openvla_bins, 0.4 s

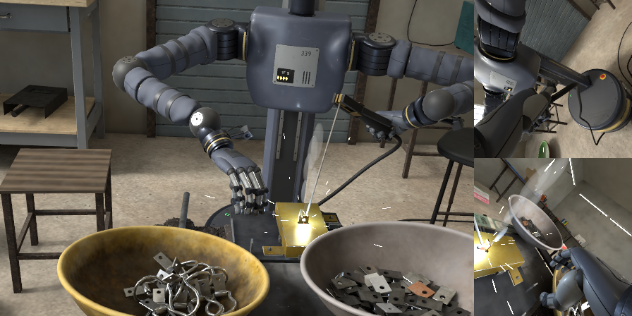R 24 106 1149, 11 99 -3, 60 -8 -80, 55, tips 15 12 124, 21 82 125, 4 82 125, -12 82 121, -28 85 109. L 366 -25 1428, -47 78 42, 20 56 -81, 0, tips 62 -97 80, 22 -42 62, 5 -44 81, -11 -35 71, -29 -46 76. Base. Camera 1296, 6 -91 -42

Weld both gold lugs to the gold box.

128 128 128 128 128 128 147 128 128 128 128 128 128 128 128 128 128 128 128 128 128 128 127 130 127 128 128 128 0 128 128 128 128 128 128 128 128 128 128 128 128 128 128 128 128 128 128
